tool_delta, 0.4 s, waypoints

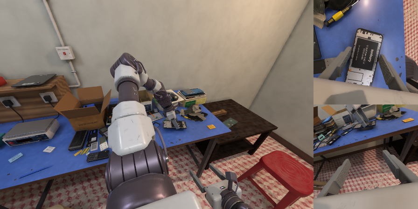R 201 518 253, -25 39 89, 96 0 27, 90. L 140 544 581, 44 90 -1, -2 0 -100, 75. Camera 579, 0 55 83, 100 0 0

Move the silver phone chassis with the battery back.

R500500500 L486493513499500504494
